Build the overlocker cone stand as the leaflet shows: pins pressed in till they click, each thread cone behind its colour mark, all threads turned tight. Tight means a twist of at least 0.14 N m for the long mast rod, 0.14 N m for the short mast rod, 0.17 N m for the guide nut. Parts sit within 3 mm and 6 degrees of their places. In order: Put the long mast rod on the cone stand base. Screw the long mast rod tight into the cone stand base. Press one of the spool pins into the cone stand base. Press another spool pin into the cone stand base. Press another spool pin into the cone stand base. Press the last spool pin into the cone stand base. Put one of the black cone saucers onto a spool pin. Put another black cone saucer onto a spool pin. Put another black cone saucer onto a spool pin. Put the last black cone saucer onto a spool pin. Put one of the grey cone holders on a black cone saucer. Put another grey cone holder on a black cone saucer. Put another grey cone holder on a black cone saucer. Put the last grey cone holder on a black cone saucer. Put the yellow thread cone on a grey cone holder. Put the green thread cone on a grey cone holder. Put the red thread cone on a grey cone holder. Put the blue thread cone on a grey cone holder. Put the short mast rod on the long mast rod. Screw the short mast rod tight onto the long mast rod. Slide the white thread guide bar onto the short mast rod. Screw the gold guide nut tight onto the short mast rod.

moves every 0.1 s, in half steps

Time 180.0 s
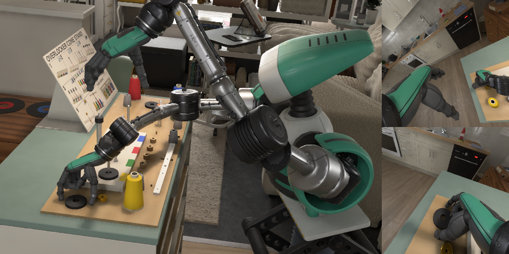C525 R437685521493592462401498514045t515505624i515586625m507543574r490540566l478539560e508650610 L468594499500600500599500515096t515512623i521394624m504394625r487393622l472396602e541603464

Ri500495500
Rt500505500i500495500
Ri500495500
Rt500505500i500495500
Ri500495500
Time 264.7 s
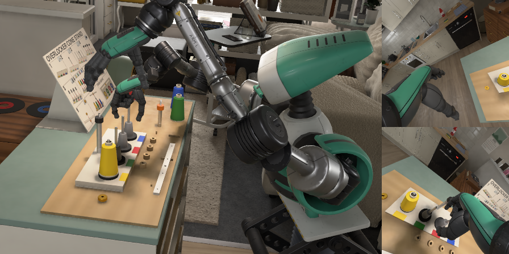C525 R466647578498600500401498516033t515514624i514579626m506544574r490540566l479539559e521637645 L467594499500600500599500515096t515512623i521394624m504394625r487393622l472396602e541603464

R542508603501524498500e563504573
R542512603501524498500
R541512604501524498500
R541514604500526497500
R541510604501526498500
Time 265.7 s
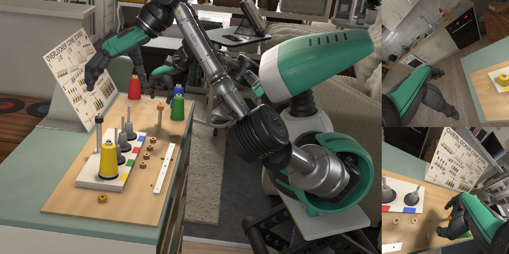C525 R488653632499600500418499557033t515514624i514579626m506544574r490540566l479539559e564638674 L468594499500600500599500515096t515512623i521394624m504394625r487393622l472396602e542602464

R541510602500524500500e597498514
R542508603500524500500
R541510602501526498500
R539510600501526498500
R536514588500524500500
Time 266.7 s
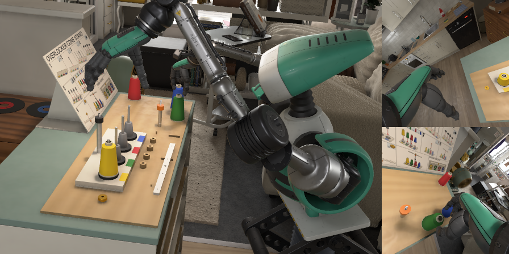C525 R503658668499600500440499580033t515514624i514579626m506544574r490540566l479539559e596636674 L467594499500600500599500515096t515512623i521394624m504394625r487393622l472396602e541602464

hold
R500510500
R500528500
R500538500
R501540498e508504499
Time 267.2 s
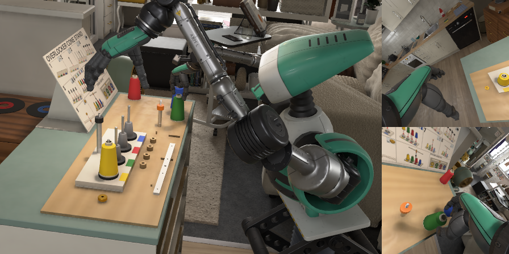C525 R502664669499600501440499580033t515514624i514579626m506544574r490540566l479539559e597636674 L468594499500600500599500515096t515512623i521394624m504394625r487393622l472396602e541602464

R501528498e506506499
R500512500500500500500
hold
hold
Rt500501500i500499500
Rt500505500i500495500
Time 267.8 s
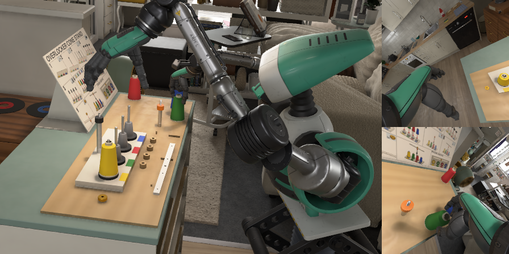C525 R502667668499600501440499580032t515514624i514579626m506544574r490540566l479539559e598637674 L467594499500600500599500515096t515512623i521394624m504394625r487393622l472396602e542602464

hold
Rt500505500i500494500
Rt500504500i500494500
Rt500504500i500494500
Rt500504500i500494500
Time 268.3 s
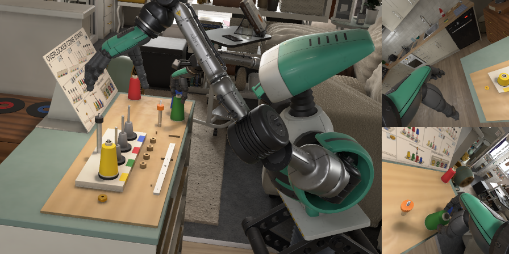C525 R502667668499600501440499580022t515520624i515571626m506544574r490540566l479539559e598636674 L468594499500600500599500515096t515512623i521394624m504394625r487393622l472396602e542602464

Ri501494499
Rt501511498i502487497m500500498r500500498l500501498
Rt502519495i503480494m500500497r500500497l501500497
Rt502522494i503479493m500500497l501500497
R501480498500498500500t502523494i503478493m500500497r500500497l501501497
R500452500500492500500m500500497r500500497l501500498
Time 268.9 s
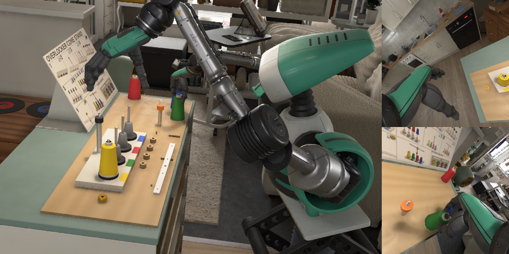C525 R502666668499600500439499579020t515521624i515569625m506544571r490540563l479539556e598636674 L468594499500600500599500515096t515512623i521394624m504394625r487393622l472396602e542602464

R498426499500488500500m500500497r500500497l500500498
R498414499500484500500m500500497r500500497l500500498
R496410492500482500500
R492412484500480500500m500500497r500501497l500501498
R484420468500480500500e434504508
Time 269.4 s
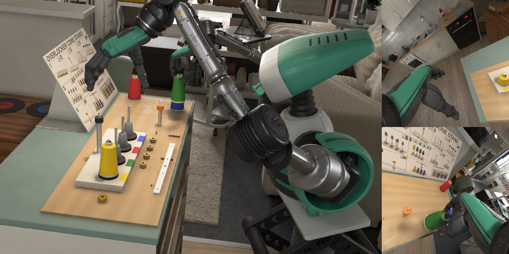C525 R502645667499600500429499570020t515521624i515569625m506544566r491540558l479540553e591636675 L468594499500600500599500515096t515512623i521394624m504394625r487393622l472396602e542602464

R478428450500478500500m500500497
R468442433500476500500m500501498r499501499l500501499
R460454417500474500500
R459470406501474498500
R457482402500476500500r500502499l500501499
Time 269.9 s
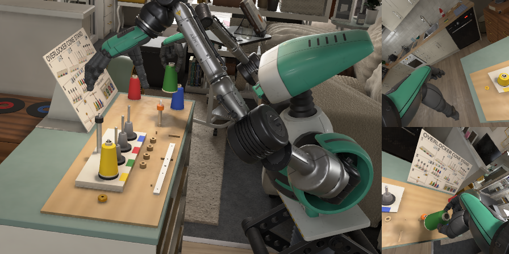C525 R493631649499600501415499553020t515521624i515569625m506545563r490541557l478541551e567637675 L468594499500600500599500515096t515512623i521394624m504394625r487393622l472396602e541602464

R455490400500476500500
R454494399500478500500e409496468
R454494399500480500500e417492464
R455494400497480500500e425486460
R455496400497478500500e435480460
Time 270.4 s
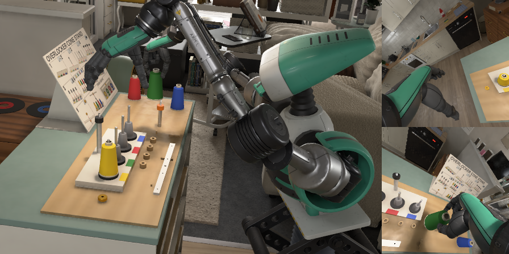C525 R481629623500600500406500535020t515521624i515569625m506545563r490543556l478542551e544635666 L468594499499600500599501515096t515512623i521394624m504394625r487393622l472396602e542602463

R455498400500478500500e443472459
R455496400502478501500e445470453
R455494400499480502500e451468452 Le500500503
R458496400499480502500e452474448
R457498402499480502500e448484440
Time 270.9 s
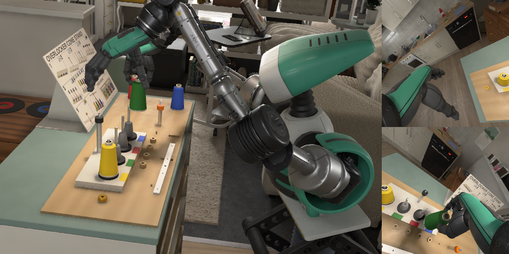C525 R469629597500600501401500517020t515521624i515569625m506545563r490543556l478542551e529628653 L468595499500600500599500515096t515512623i521394624m504394625r487393622l472396602e541603464

R454490399499478502500e452482438 Le500498503
R457500402499478502500e454488435
R460506414499480502500e462496444
R468506433497484500500
R482510461499490502500
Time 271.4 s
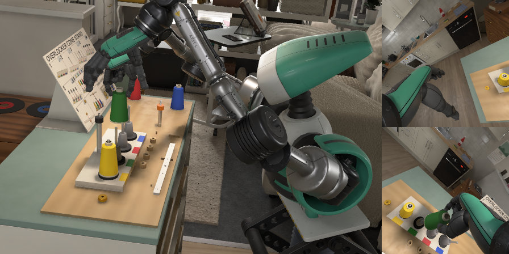C525 R458628573500600501400500499020t515521624i515569625m506545563r490543556l478542551e518624637 L467594499500600500599500515096t515512623i521394624m504394625r487393622l472396602e541603464

R494504485
hold
hold
R500502500
R500512500
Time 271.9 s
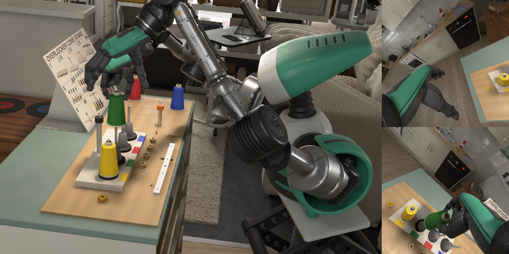C525 R457629571499600500400499497020t515521624i515569625m506545563r490543556l478542551e517625636 L467594499500600500599500515096t515512623i521394624m504394625r487393622l472396602e541603464

R500524500
R500538500
R500548500
R502566501
R502578501
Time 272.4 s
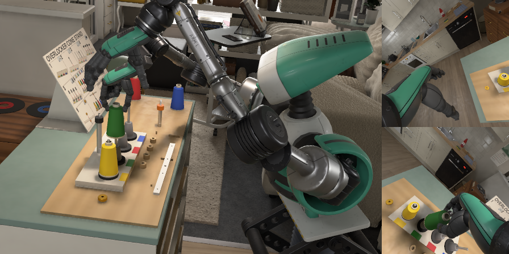C525 R457640571499600500400499497020t515521624i515569625m506545563r490543556l478542551e518631640 L467594499500600500599500515096t515512623i521394624m504394625r487393622l472396602e541603464

R502584501e509532522
R500578500e510528520
R501560498
R501542498
R502522501
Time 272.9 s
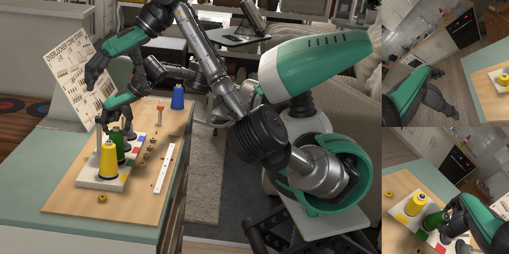C525 R457658571499600500400499497020t515521624i515569625m506545563r490543556l478542551e519638644 L468594499500600500599500515096t515512623i521394624m504394625r487393622l472396602e541603464

hold
hold
hold
R500500500500500500500
hold
hold
hold
R500498500
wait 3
Rt501521495i503480494
R502500501t500510498i501490498
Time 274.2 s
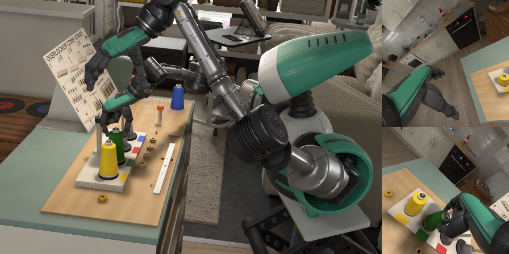C525 R456659571499600500400499497021t516521624i515569625m506545563r490543556l478542551e519638644 L468594499500600500599500515096t515512623i521394624m504394625r487393622l472396602e541603464

Rt500499500i499500500
Ri500501500
R500500500t500499500i500501500
Rt500498500i501502500
Rt500497500i500503500
Rt500493500i500508500m500499504r500499502l500499501
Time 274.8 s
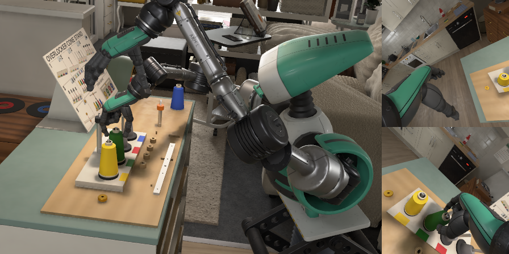C525 R456659571498600500400498497026t516518624i515573626m506545563r490543556l478542551e520638644 L468594499500600500599500515096t515512623i521394624m504394625r487393622l472396602e541603464

Rt500496500m500500506r500498506l501498505
Rm500500506r500498504l500498504
Rm500500506r500497504l501498506
Rm500499505r500498503
Rr500499503l501499504
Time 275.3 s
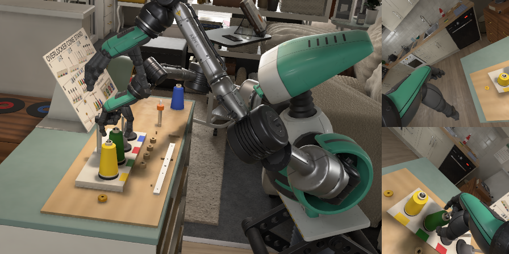C525 R456659571498600500400498497033t516514624i515579626m506544572r490539562l479539557e520638644 L468594499500600500599500515096t515512623i521394624m504394625r487393622l472396602e541603464

Rm500500502r500500502
Rr500500502
hold
R500480500r500501501
R500448500501500498500r500501501
R499432517501504498500
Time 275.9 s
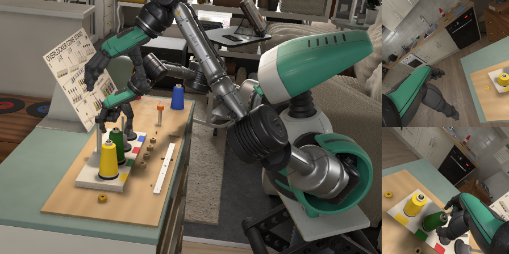C525 R456654571499600500400499497033t516514624i515579626m506544574r490540565l479539559e519636643 L467594499500600500599500515096t515512623i521394624m504394625r487393622l472396602e541603464

R500438543500512500500
R501460574500520500500t499500500
R502482597500524500500
R500498608500526500500e544502554
R500506613500524500500e549504555
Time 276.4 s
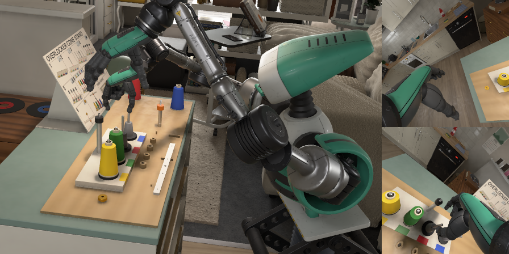C525 R456646591499600500401499514033t515514624i515579626m506544574r490540566l479539559e525634651 L467594499500600500599500515096t515512623i521394624m504394625r487393622l472396602e541602464

R501508611501524498500e550506550
R501512611501522498500
R501508611500522500500
R502510612500522500500
R500508613500524500500
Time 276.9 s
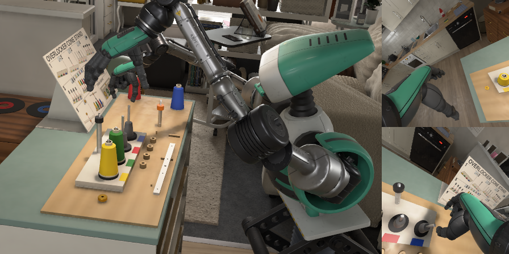C525 R457648620499600500406500534033t515514624i515579626m506544574r490540566l479539559e539637663 L468594499500600500599500515096t515512623i521394624m504394625r487393622l472396602e541602464

R498508612500524500500
R499510610501522498500
R501508611501522498500
R501508611500522500500
R501508611502522501500
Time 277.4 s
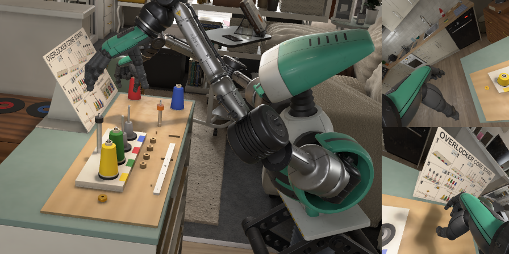C525 R457651649500600499415501552033t515514624i515579626m506544574r490540566l479539559e549638669 L468594499500600500599500515096t515512623i521394624m504394625r487393622l472396602e542602464

R501508611502522501500
R501508611502522501500
R501510611500524500500
R501510611500524500500
R501508611502522501500
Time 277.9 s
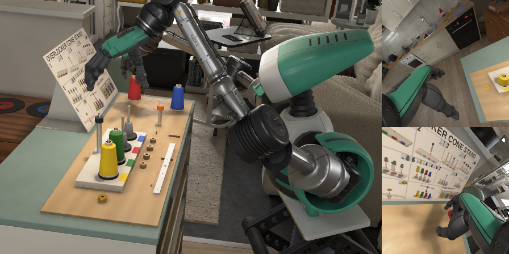C525 R457653679500600499427501569033t515514624i515579626m506544574r490540566l479539559e553639671 L468594499500600500599500515096t515512623i521394624m504394625r487393622l472396602e542602464

R501508611502522501500
R499508610502522501500
R499510610503524500500
R498514594503522500500e479492491
R500518573502518501500
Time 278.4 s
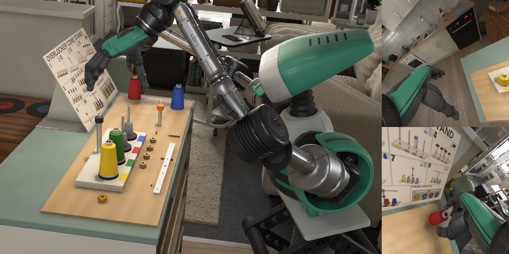C525 R458657707501600499443501582033t515514624i515579626m506544574r490540566l479539559e549638669 L467594499500600500599500515096t515512623i521394624m504394625r487393622l472396602e542602464

R499512544502510501500
R499506517
R499500502
hold
hold
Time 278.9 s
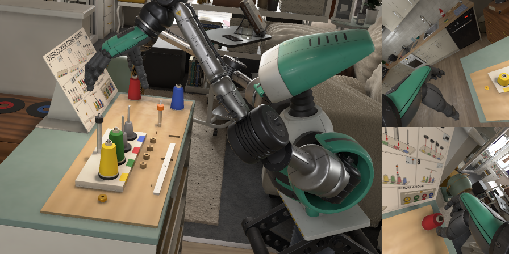C525 R457659713500600500446500584033t515514624i515579626m506544574r490540566l479539559e548638668 L468594499500600500599500515096t515512623i521394624m504394625r487393622l472396602e541602464

R501510498502502501500
R501526498500502503500
R503538500
R502538501
R500528500
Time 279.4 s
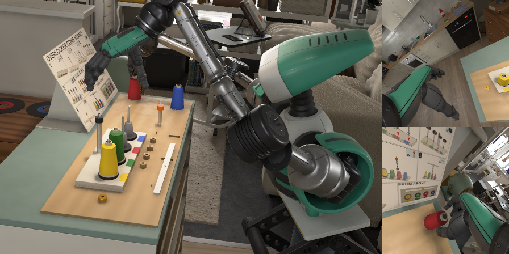C525 R458665712499600500447499585033t515514624i515579626m506544574r490540566l479539559e551640670 L468594499500600500599500515096t515512623i521394624m504394625r487393622l472396602e541602464

hold
hold
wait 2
Rt500501500i500499500
Rt500505500i500495500
hold
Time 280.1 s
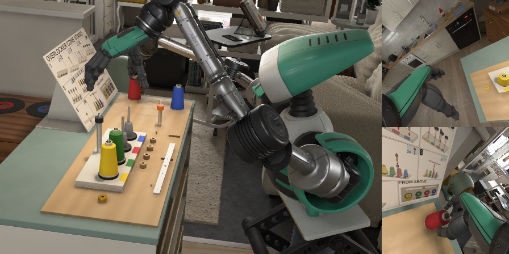C525 R458667713499600500447500585031t515515624i515578626m506544574r490540566l479539559e551640670 L468594499500600500599500515096t515512623i521394624m504394625r487393622l472396602e541602464

Rt500505500i500494500
Rt500504500i500494500
Rt500504500i500494500
Rt500504500i500499500
Rt501505499i501493498
Rt501513497i502485496m500500497r500500498l500501498
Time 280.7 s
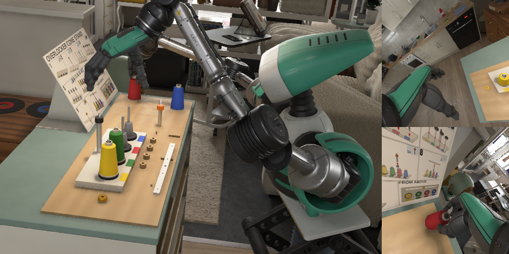C525 R458667712499600500447500585023t515520624i515572626m507544574r490540566l479539559e551640670 L468594499500600500599500515096t515512623i521394624m504394625r487393622l472396602e541602464

Rt502520495i503478494r500500497l501500497
Rt502521495m500500497l501500497
R502484491t501518496i502482495m500500497r500500497l501500497
R501458478500496500500t501511498i501489498m500500497r500500497
R501442453500488500500t501509499i501491499m500500497l500500498
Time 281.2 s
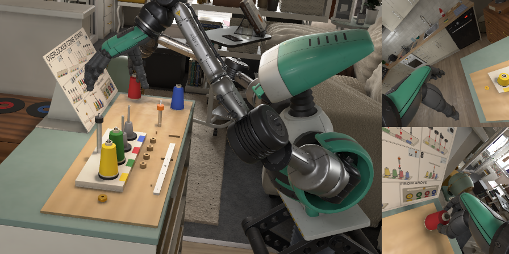C525 R458663711499600500446499584021t515521624i515570625m507544569r491540561l479539555e551639670 L467594499500600500599500515096t515512623i521394624m504394625r487393622l472396602e541602464

R502442428500480500500m500500497r500500497l500500498
R503450410500478500500t501511498i502488497m500500497l500500498
R504456400500480500500t501514497i502486496m500500497r500501497l500501498
R502460396500480500500t501516497i501484496m500500497
R503462394498480499500t502519496i502483496l500501499
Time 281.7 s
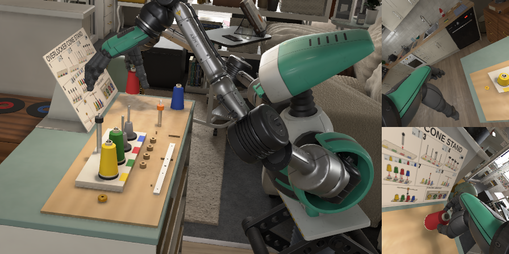C525 R458651688498600501432498573021t515520624i516570625m507544564r491540557l479540552e553638671 L468594499500600500599500515096t515512623i521394624m504394625r487393622l472396602e542602464

R503464394498480499500t502521495i502481495m500501498r499501499l500501499
R503464394498480499500t502522494i503479494
R503462394498480499500r499501499l500501499e479488491
R503462394498480499500r500502499e474486488
R503462394498480499500e469486484
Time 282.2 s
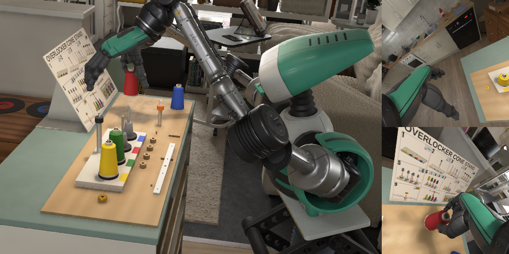C525 R458641661498600500420499560021t515521624i515570625m507545563r490542556l478541551e549636669 L468594499500600500599500515096t515512623i521394624m504394625r487393622l472396602e542602464

R503464394498482499500
R502462396500482500500
R503462397500480500500
R503462397500480500500
R503462397498480499500e458476466
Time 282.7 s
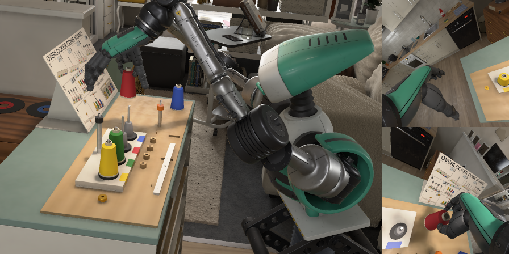C525 R459632633499600500411499546021t515521624i515570625m507545563r490543556l478542551e538633662 L468594499500600500599500515096t515512623i521394624m504394625r487393622l472396602e541602464

R503464394498480499500e458474463 Le499502502
R504464395500480500500e459474458
R503474397500478500500e456482456
R502470396499476502500e461478455
R503490407498478499500e466488459
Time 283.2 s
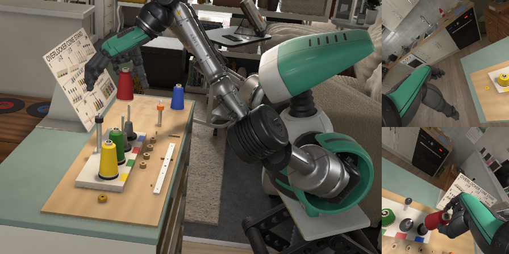C525 R459624606499600500404499528021t515521624i515570625m507545563r490543556l478542551e527627651 L467594499500600500599500515096t515512623i521394624m504394625r487393622l472396602e541603464

R502496421500480500500
R502516444500484500500
R505534464500488500500
R502532481497492500500
R500516493
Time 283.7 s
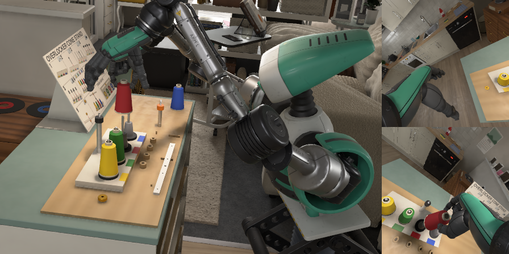C525 R460629592499600500401499515021t515521624i515570625m507545563r490543556l478542551e524628648 L468594499500600500599500515096t515512623i521394624m504394625r487393622l472396602e541602464

hold
hold
hold
R500500500
R499512502
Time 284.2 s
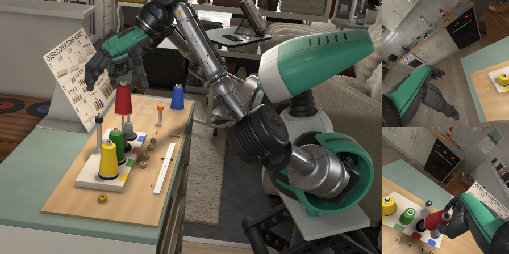C525 R459629592499600499401499515021t515521624i515570625m507545563r490543556l478542551e524629648 L468594499500600500599500515096t515512623i521394624m504394625r487393622l472396602e541602464

R499526502
R499540502
R500550500
R503564500
R502578501e517526523
